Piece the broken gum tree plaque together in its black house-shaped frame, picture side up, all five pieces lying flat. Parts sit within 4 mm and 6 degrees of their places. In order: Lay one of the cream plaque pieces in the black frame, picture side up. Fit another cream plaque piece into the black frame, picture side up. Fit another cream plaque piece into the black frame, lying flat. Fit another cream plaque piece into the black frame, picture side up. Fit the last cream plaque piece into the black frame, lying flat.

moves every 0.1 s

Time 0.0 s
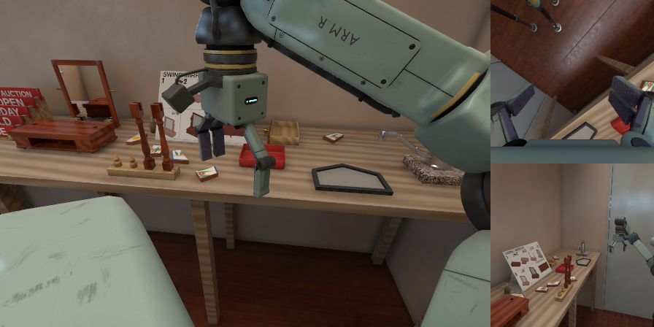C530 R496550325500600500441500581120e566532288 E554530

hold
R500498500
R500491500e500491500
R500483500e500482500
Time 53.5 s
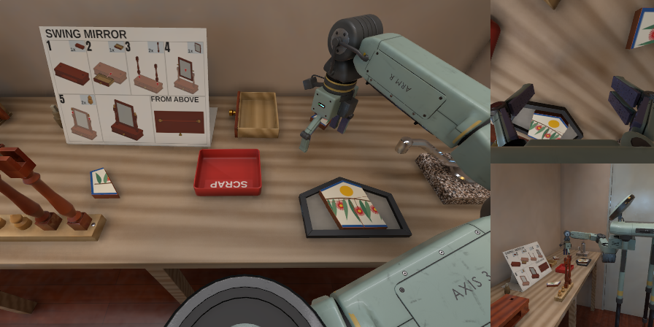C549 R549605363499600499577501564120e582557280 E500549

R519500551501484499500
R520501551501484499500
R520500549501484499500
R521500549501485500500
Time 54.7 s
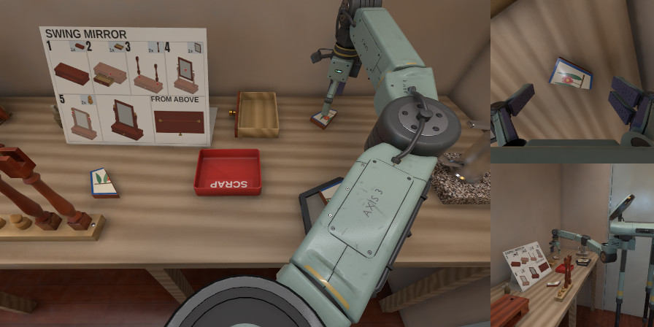C549 R564605401500600500544500590120e560560313 E500549

R499514498
R499520498
R499520498
R499517499500501500500
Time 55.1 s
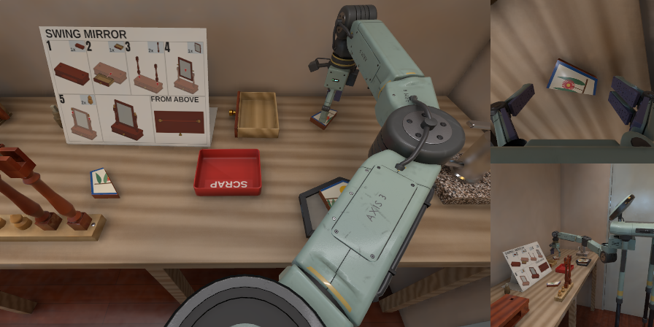C549 R564612400500600500544500590120e563563311 E500549

R500513500501501500460
R500508500500500500460
R500505500500500500460
R500502500500500500460
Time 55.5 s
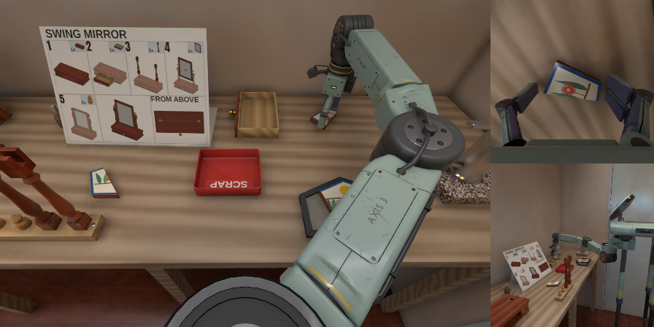C549 R564616400500600500545500589107e563565311 E500549

R500501500500500500460
R500500500500500500460
R500500500500500500490
R500498500500500500490
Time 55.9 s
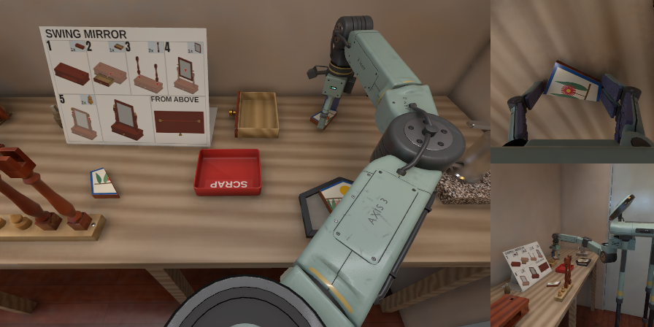C549 R564616400500600500545500589095e564565310 E500549

R500488500500498500490
R499475499500497500500
R498467493500494500500
R496464486500491500500
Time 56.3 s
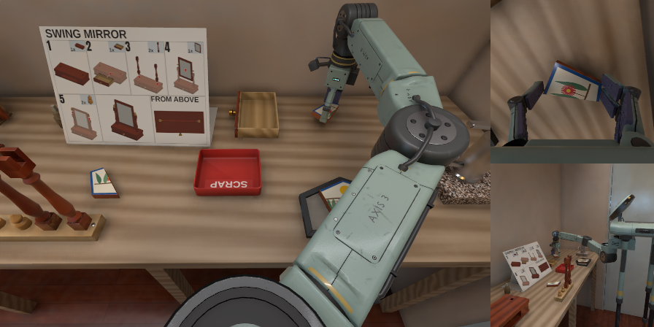C549 R563608399500600500541500591095e563561310 E500549

R495472476500489500500
R492482468500489500500
R490492458499488501500
R487497449499487501500
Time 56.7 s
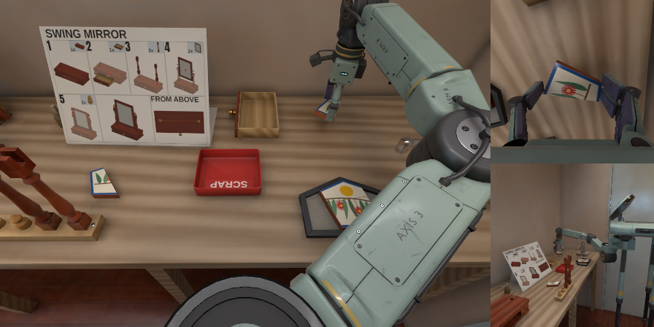C549 R560599387501600501525499597095e572557298 E500549

R487500446499486501500
R486500445499486501500
R486500445499485501500e519492453
R486500445499485501500e515490453
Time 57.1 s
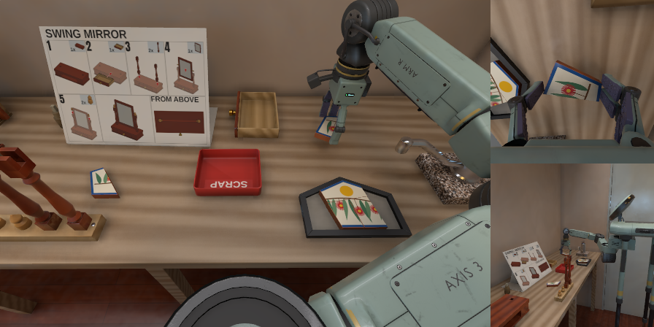C549 R555599364501600501505499600095e582556279 E500549

R486500445499486501500e512494456
R486500446499486501500e511502458
R486500445499485500500
R486500444499485500500
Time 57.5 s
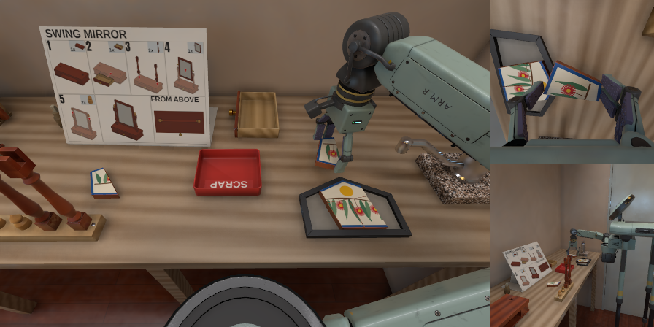C549 R549599341501600502484499599095e587555260 E500549

R487501446498486501500
R487502448498486501500e500494455
R488506455499487501500e498493458
R490511463499489501500e499502467
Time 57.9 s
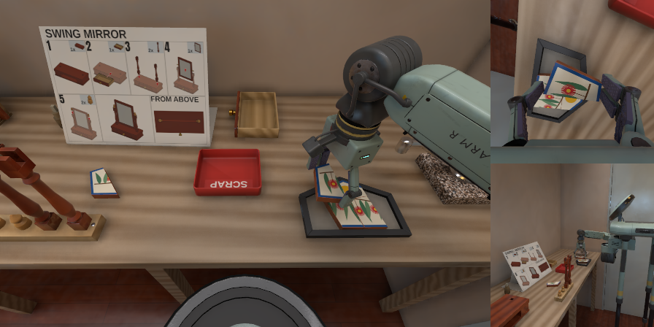C549 R544600320501600501465499594095e588554243 E500549

R494516477499492501500
R498517489499494500500
R499513496500496500500
R499508498500498500500
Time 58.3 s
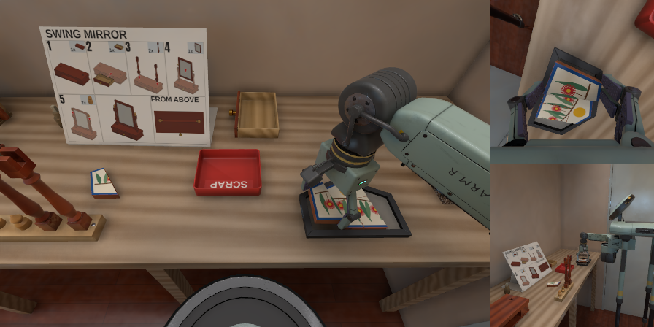C549 R543607314500600500456500590095e589559237 E500549

hold
hold
hold
R499502499
R499504499
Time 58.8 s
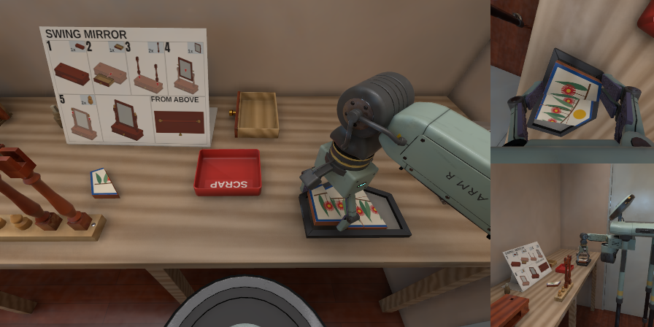C549 R543608314500600500455500590095e589559237 E500549

R499506499
R500507500
R500506500
R500504500
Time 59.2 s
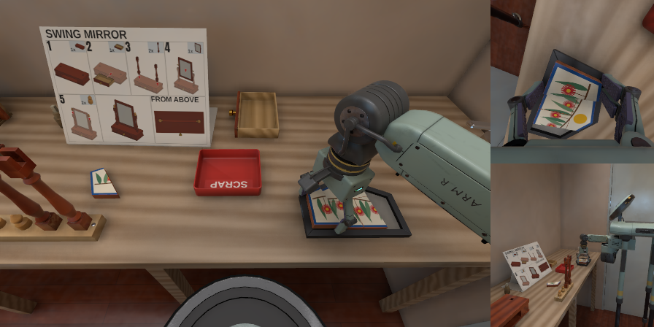C549 R542611313500600500456500590095e589561237 E500549

R502503500
R504502501
R504501501
R502502500
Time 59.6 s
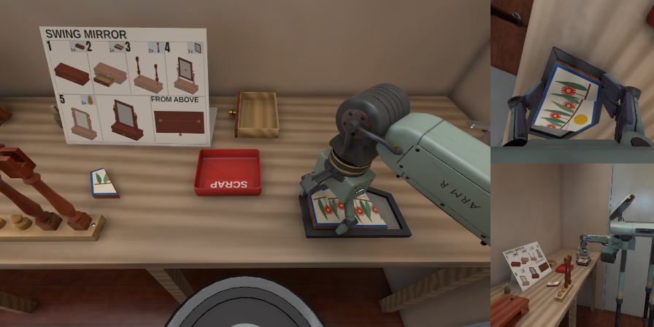C549 R543612314500600500456500590095e589561237 E500549

R500504500
R500505500
R499504500
R499503500
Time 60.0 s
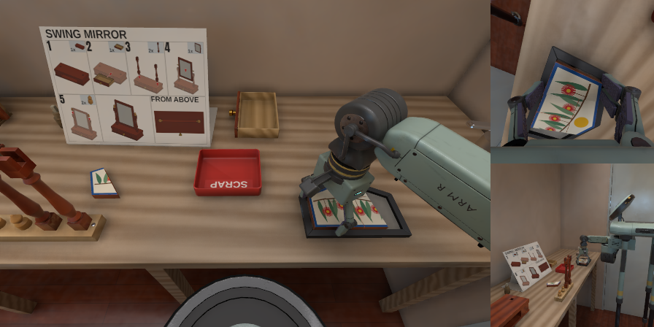C549 R543613314500600500456500590095e590562236 E500549

hold
hold
hold
R500500500500500500510
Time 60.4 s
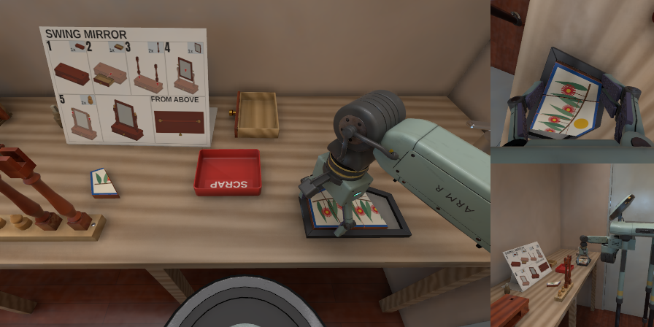C549 R543614314500600500456500590095e590562237 E500549

R500500500500500500508
hold
hold
hold
hold
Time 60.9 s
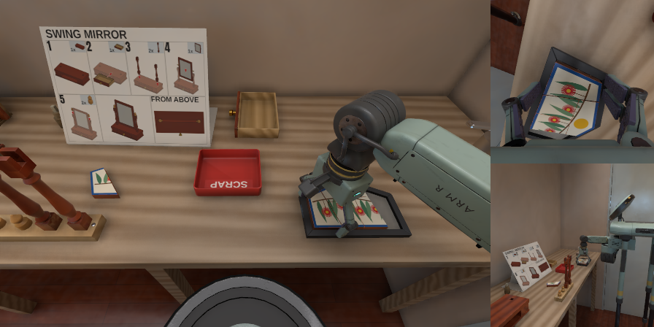C549 R543614314500600500456500590103e590562237 E500549

R499488500
R497478501
R489476505
R479481509500500500496
